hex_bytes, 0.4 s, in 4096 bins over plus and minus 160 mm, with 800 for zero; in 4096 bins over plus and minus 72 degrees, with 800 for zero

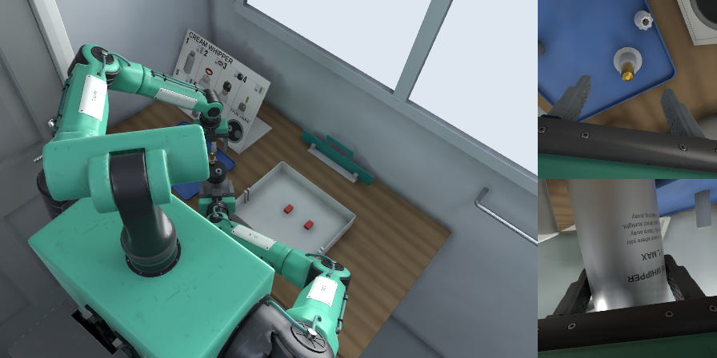R -87 1163 822, -11 30 95, -99 0 -11, 79. L -114 1164 983, 0 100 -1, 99 0 10, 84. Base. Camera 1270, 6 80 59, 100 -7 0

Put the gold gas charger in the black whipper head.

8008008008008008005FA8067F58148038057E93D9800800800
